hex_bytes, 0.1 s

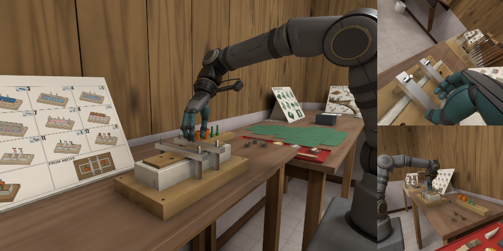R 21 128 549, 1 100 0, -66 1 -75, 29, tips 13 19 104, 20 60 105, 6 61 106. Base. Camera 238, 0 18 98, 100 1 0

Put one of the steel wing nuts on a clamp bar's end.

800800800800800800990800800800800800800800800800800800800
